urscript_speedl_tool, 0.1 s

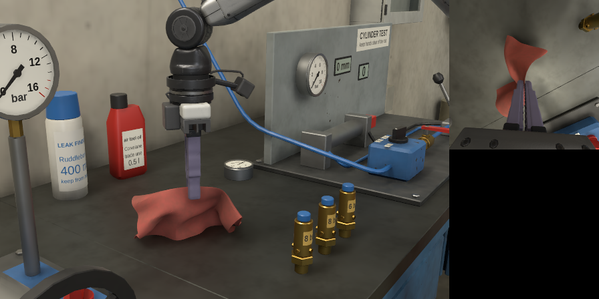R -48 273 718, 0 100 0, 25 0 -97, 2. Camera 361, 0 28 96, 100 0 0

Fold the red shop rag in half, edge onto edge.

speedl(in_tool([0.000, 0.109, 0.037, 0.00, 0.00, 0.00]), a=5)
rq_move(244)
